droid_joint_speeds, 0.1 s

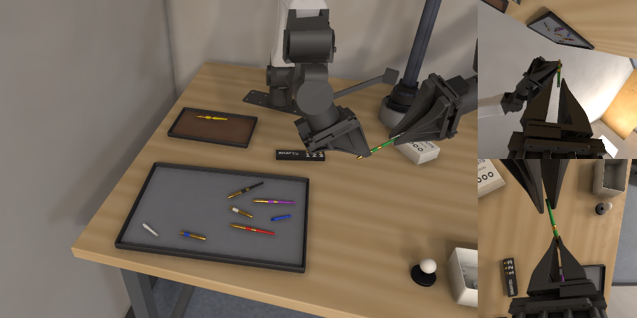R joints 26 7 108 49 62 87, 325 -35 921, 1 53 -85, 84 46 30, 6. L joints 50 -24 150 -18 90 13, 288 12 941, 62 -73 -29, 71 68 -21, 16. Camera 958 12 1398, -69 -33 -64, -43 90 0

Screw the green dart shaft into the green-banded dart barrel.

[0.00, 0.00, 0.00, 0.00, 0.00, 0.00, 0.99, 0.00, 0.00, 0.00, 0.13, 0.41, 1.95, 0.79]
